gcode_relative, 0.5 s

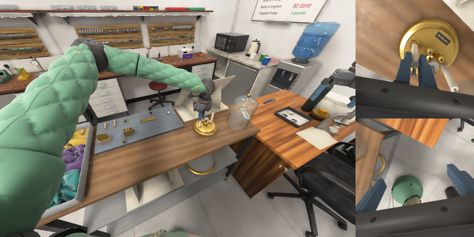R 617 -624 322, 1 0 -100, -40 -91 0, 110. L 718 -107 112, 0 1 -100, 78 -63 -1, 14. Base. Head 4 41. Camera 146 -1 602, 75 5 -66, 7 -100 -1

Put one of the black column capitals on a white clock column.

T2 G91 G1 X0.3 Y0.1 Z18.6 A0.0 B0.0 C0.0 S24.4
